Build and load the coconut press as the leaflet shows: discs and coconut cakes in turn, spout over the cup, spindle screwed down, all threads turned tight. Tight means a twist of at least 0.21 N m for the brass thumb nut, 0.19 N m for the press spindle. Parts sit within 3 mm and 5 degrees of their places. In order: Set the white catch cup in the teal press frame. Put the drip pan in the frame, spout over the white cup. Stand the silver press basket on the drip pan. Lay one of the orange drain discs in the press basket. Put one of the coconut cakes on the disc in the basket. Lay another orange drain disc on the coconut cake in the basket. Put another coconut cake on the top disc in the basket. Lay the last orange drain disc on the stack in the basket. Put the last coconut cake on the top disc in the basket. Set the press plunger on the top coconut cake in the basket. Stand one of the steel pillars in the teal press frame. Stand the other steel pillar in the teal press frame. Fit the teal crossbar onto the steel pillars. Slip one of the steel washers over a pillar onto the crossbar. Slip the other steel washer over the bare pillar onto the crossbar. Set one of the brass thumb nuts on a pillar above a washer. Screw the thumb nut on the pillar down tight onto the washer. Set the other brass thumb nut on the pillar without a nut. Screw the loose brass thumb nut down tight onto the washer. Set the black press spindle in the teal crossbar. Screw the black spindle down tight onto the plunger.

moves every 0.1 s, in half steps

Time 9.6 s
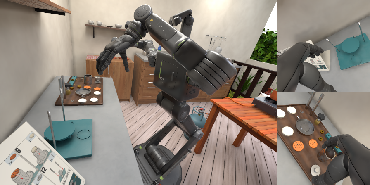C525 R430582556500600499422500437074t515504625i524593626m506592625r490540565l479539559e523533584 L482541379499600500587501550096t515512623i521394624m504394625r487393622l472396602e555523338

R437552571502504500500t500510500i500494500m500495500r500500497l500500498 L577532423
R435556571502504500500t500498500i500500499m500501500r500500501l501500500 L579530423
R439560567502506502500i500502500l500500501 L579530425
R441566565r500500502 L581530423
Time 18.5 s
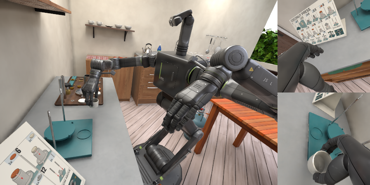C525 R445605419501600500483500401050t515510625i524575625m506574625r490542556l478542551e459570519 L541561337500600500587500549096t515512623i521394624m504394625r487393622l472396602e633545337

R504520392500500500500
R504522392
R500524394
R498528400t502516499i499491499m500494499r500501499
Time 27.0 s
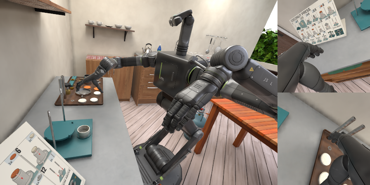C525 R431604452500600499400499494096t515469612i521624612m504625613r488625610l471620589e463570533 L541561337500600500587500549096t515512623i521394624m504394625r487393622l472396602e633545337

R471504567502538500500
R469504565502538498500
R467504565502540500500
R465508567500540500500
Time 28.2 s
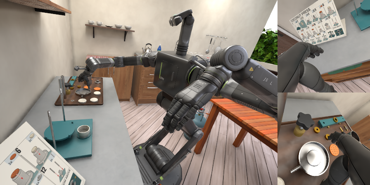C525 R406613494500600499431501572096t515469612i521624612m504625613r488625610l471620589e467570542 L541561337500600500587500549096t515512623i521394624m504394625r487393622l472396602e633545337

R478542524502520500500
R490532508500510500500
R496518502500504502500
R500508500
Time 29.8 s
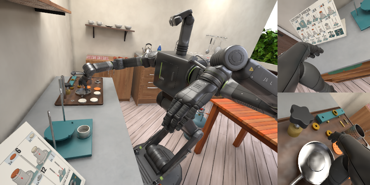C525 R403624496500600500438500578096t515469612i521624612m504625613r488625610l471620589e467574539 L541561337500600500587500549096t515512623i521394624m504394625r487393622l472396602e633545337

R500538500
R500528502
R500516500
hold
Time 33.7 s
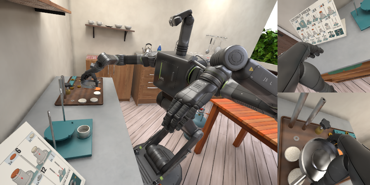C525 R424600477500600501405500530096t515490622i521617616m504617619r488613618l472608600e468566546 L541561337500600500587500549096t515512623i521394624m504394625r487393622l472396602e633545337

R539452445500460500500
R537454445498460500500
R535454443498462500500
R531456443500462500500
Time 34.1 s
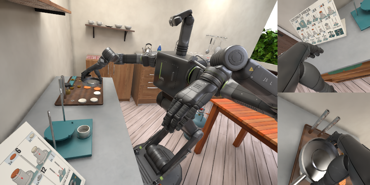C525 R432590465499600500400499501096t515490622i521617616m504617619r488613618l472608599e465563542 L541561337500600500587500549096t515512623i521394624m504394625r487393622l472396602e633545337

R531458439500460498500
R527460438500460498500
R525460432500460500500
R523462432498460500500
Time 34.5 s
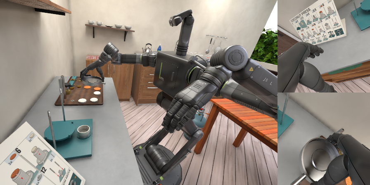C525 R438582452500600501404500472096t515490622i521617616m504617619r488613618l472609599e461562534 L541561337500600500587500549096t515512623i521394624m504394625r487393622l472396602e633545337

R521462426498460500500e481486452
R517464422498460500500e481484444
R513466416500462500500e481486436
R508470412500462500500
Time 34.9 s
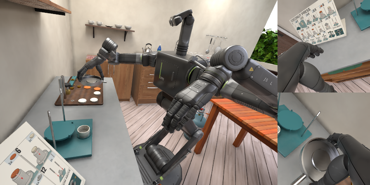C525 R441576437500600500414500449096t515490622i521617616m504617619r488613618l472609599e457559522 L541561337500600500587500549096t515512623i521394624m504394625r487393622l472396602e633545337

R502474404498464500500
R494482396498472500500
R486490394498484500500
R478498392
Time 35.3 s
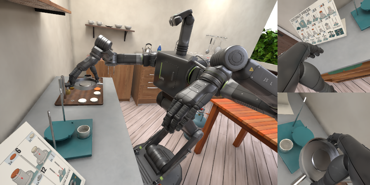C525 R440573415500600500426500432096t515490622i521617616m504617619r488613618l472609599e455557503 L541561337500600500587500549096t515512623i521394624m504394625r487393622l472396602e633545337

R472510396498498502500
R466524403
R462534413
R461544425t499529503i499486505m502489503r500496501
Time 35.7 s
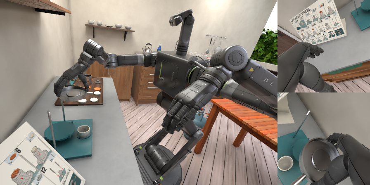C525 R433578391500600500427500431096t515490622i521617616m504617619r488613618l472609599e457557485 L541561337500600500587500549096t515512623i521394624m504394625r487393622l472396602e633545337

R461556433e519508440
R461572439
R463582451
R469596463
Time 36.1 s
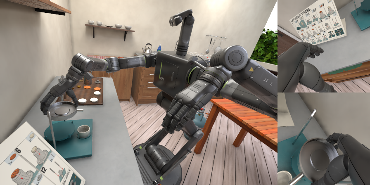C525 R425594379500600500427500431096t514490622i522617616m505616619r487611618l472609599e462560472 L541561337500600500587500549096t515512623i521394624m504394625r487393622l472396602e633545337

R478594478t501528503i497486505r501499501
R488580490
R494558498
R498536502
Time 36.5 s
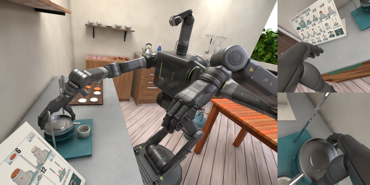C525 R422610376500600500427500432096t514491623i521618616m505616619r487612618l472609599e466567468 L540561337500600500587500549096t515512623i521394624m504394625r487393622l472396602e633545337

R500516504
hold
R500498502
hold
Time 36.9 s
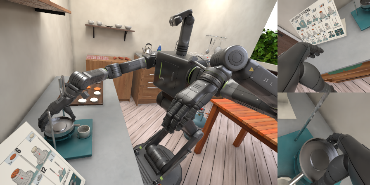C525 R422612376499600500427499432096t514491623i521618616m505616619r487612618l472610599e466568468 L541561337500600500587500549096t515512623i521394624m504394625r487393622l472396602e633545337

Rt502527503m500489502r501499500
R500498504498500498500
R498500506496500496500
R496502508494498496500i498485505r501498501
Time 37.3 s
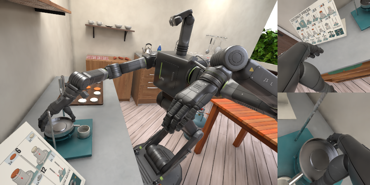C525 R422612376501600498427499432096t515491623i521618616m504616619r487612618l472610599e466569468 L541561337500600500587500549096t515512623i521394624m504394625r487393622l472396602e633545337

R496502508492498496500
R498506508494498496500
R500512504r501499500
R502514502
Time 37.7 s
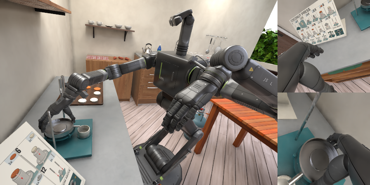C525 R422615377503600495428499431096t515490623i521618616m504616619r487612618l472610598e465571470 L540561337500600500587500549096t515512623i521394624m504394625r487393622l472396602e633545337

R502510502
R500504502
Rt500528503r501497501
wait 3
Rt499521503i499489504m501492502r500499501
Rt500507502i499496502m500497501r500499500l500501500
Rt500499500i500501500m500501500r500500499
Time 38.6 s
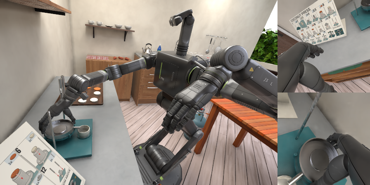C525 R421616377503600495428499431096t515490622i521618616m504616619r487611619l472610598e466572470 L541561337500600500587500549096t515512623i521394624m504394625r487393622l472396602e633545337

Rt500499499i500502499m500501499r500502499l500501499
Rt500499499i500502498m500502498r500503499l500502498
Rt500498499i500502498m500502498r500503498l500503498
Rt500495497i500506495m500506495r500507495l500506495
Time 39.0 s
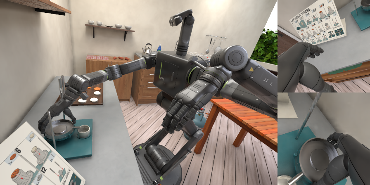C525 R421616377503600495428499431096t515488621i521620615m504618618r487614617l472611597e466572470 L540561337500600500587500549096t515512623i521394624m504394625r487393622l472396602e633545337

Rt499486493i500508494m500507495r500508494l499509491
Rt500485493i500505496r500509494l500506494
Rt499488494i500501500r500506496l499504496
Rt500494496i500497502l499503497
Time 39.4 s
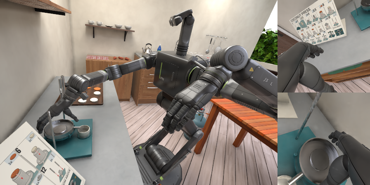C525 R421616377503600495428499431096t515472614i521627609m504625613r487624610l471619591e466572470 L541561337500600500587500549096t515512623i521394624m504394625r487393622l472396602e633545337

Rt500497497
hold
R502490502
R502480502e494486502
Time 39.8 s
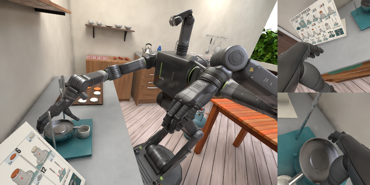C525 R422616377503600495428499431096t515469611i521624611m504625613r487625609l471621588e466571470 L541561337500600500587500549096t515512623i521394624m504394625r487393622l472396602e633545337

R500472504
R500470504
R500478502
R500484502
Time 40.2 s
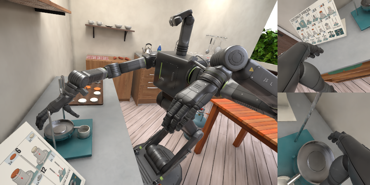C525 R422611377503600495428499431096t515469611i521624611m504625613r487625609l471621588e465569471 L541561337500600500587500549096t515512623i521394624m504394625r487393622l472396602e633545337

hold
hold
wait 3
R502496504
hold
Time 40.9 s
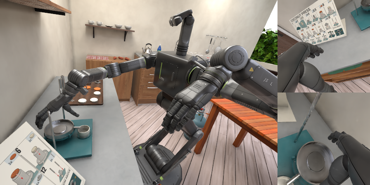C525 R422610377503600495428499431096t515469611i521624611m504625613r487625609l471621588e464568471 L541561337500600500587500549096t515512623i521394624m504394625r487393622l472396602e633545337

R500498504
R500498504
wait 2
Rt500502502i499498503m500492503r500499501
Rt501507505i497492507m500465504r500477507l500494506
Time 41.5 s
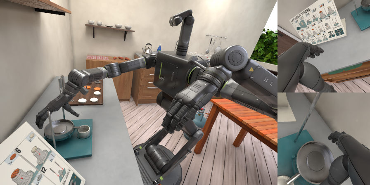C525 R422610377503600495428499431096t515469612i521624612m504624613r487625609l471621588e464568471 L541561337500600500587500549096t515512623i521394624m504394625r487393622l472396602e633545337

Rt501513509i495485511m501431486r501436498l503463518
Rt500516509i496484509m502433466r502424471l507428503
Rt499513507i497488506m503458461r502444454l507428469
Rt501507503r502479463l505458457
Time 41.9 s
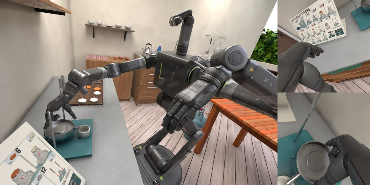C525 R422610377503600495428499431076t515485622i516605624m506547585r489545586l477549592e464568471 L541561337500600500587500549096t515512623i521394624m504394625r487393622l472396602e633545337

Rt500503501r501495481l501491470
Rm500499496l501500489
R500496502t499507502i500498501r500499496l501501495
R500482504i500493502l501500497
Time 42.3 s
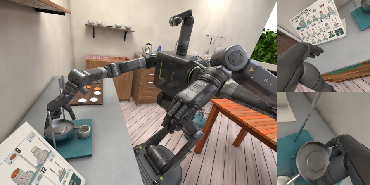C525 R422610377503600495428499431071t515488623i515605624m506544575r490540567l478539562e464568471 L541561337500600500587500549096t515512623i521394624m504394625r487393622l472396602e633545337

R500464504t500510502i500490503m500500499
R496440510t500502500i500499500
R494424518t500501501i500501500
R488416526t500513502i500489502m500500498r500501498l500500498
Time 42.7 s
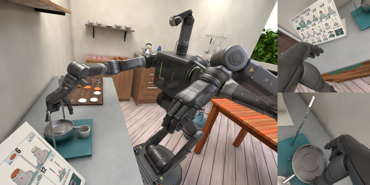C525 R421599379503600495428498431059t515496625i515597626m506544574r490540566l479539560e463564472 L541561337500600500587500549096t515512623i521394624m504394625r487393622l472396602e633545337

R487422532t500499500i500503499m500500501r500501500l500500499
R485430538502502500500t500501500i500502500m500500501
R485436544t500508501i500494501m500500498r500500499l500500499
R479436558t501523501i501479502r500500497l501500497e483468540
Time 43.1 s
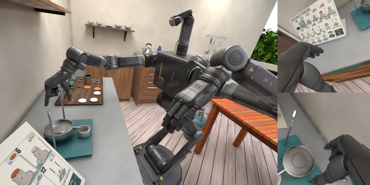C525 R418584386503600495427499431052t515502626i515594627m506544574r490541565l478539559e460557477 L541561337500600500587500549096t515512623i521394624m504394625r487393622l472396602e633545337

R473434572t501524500i501477501m500500497e481468552
R469438585m500500497r500500497l501501497
R468446593t499477497i499523496m500500503r500500503l500500503
R468454599502502500500t498493500i498507499m500499503r500500502
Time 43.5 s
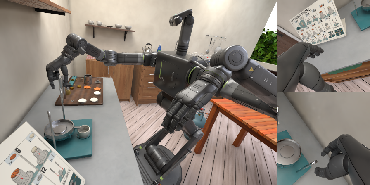C525 R411572402503600495427499431026t516519626i516577628m506544571r490540562l479540556e456552489 L541561337500600500587500549096t515512623i521394624m504394625r487393622l472396602e633545337

R470460603t499506498i499492497m500500504r500500502
R472468605t500511498i500487498r500500502
R470476609t501499498i501500498
R472482611502500500500t500487499i500512499e501496580
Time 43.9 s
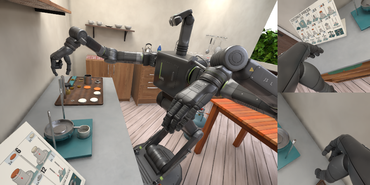C525 R405565424502600496427499432025t515519624i515575625m506544574r490540566l479539559e454551505 L541561337500600500587500549096t515512623i521394624m504394625r487393622l472396602e633545337

R474488610t500483500i500516500e505496580
R476492612502502500500t500482500i500517500
R476496612t500486500i500513500
R478502612t500492500
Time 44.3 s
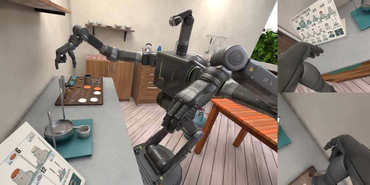C525 R399563447502600497426499433056t515498624i515595625m506544574r490540566l479539559e456552521 L541561337500600500587500549096t515512623i521394624m504394625r487393622l472396602e633545337

R480506612i500503500
R484508610502500502500
R484514610502502502500
R486518610
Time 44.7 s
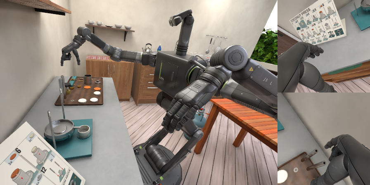C525 R395566471501600498426499433061t515495624i515598625m506544574r490540566l479539559e461554537 L541561337500600500587500549096t515512623i521394624m504394625r487393622l472396602e633545337

R488520610e533500567
R490524610
R492526608502502500500
R492528606
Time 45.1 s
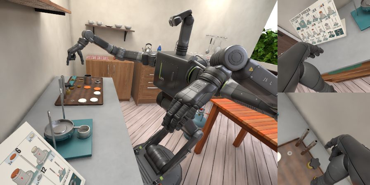C525 R393570491501600498425499433061t515495624i515598625m506544574r490540566l479539559e468554550 L541561337500600500587500549096t515512623i521394624m504394625r487393622l472396602e633545337

R494532606
R496536604
R498540604
R500540600502502500500
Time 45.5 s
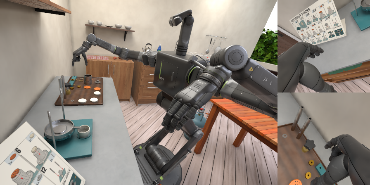C525 R392579516501600498425500434061t515495624i515598625m506544574r490540566l479539559e476554560 L541561337500600500587500549096t515512623i521394624m504394625r487393622l472396602e633545337

R502544600
R504550598
R504554596502500502500
R506560592
